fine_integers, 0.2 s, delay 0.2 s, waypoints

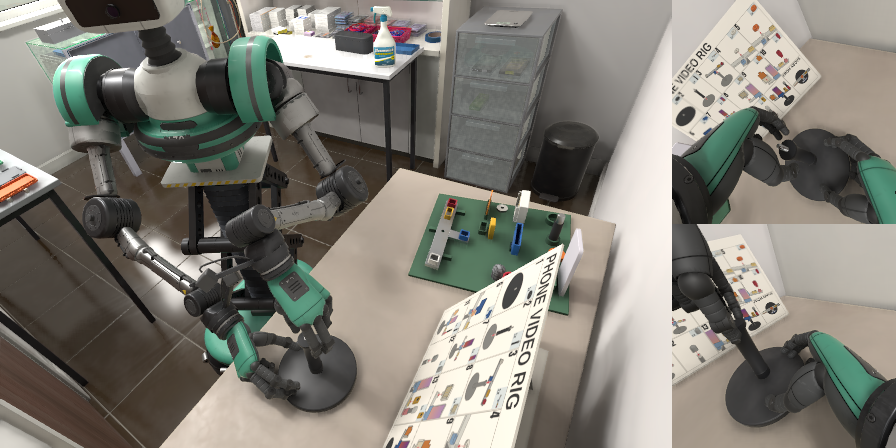R 525 279 30, -3 82 -58, 99 11 10, 71, tips 16 4 124, 24 90 126, 6 91 125, -10 40 66, -21 39 60. L 523 324 129, 2 0 -100, -66 -75 -1, 46, tips 15 -16 124, 23 -78 125, 6 -77 125, -10 -40 66, -21 -39 59. Base. Camera 869 475 721, -72 -14 -68, -7 99 -12
52512,27931,2998,-15208,-17844,-8917,7119,1572,422,12426,2359,9027,12555,585,9055,12523,-983,4009,6608,-2136,3928,5959,52266,32379,12933,-29356,11080,-278,4648,1523,-1606,12408,2339,-7773,12482,643,-7736,12517,-984,-3998,6614,-2142,-3861,5924,0,0,0

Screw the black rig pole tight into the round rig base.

52537,27876,2265,-15232,-18029,-8928,7286,364,284,12276,2356,9047,12553,650,9043,12533,-950,4023,6571,-2067,3935,5884,52266,32379,12933,-29359,11126,-190,3779,1523,-2106,12408,2339,-7373,12482,643,-7236,12517,-989,-4022,6601,-2118,-3861,5924,-38,22,1
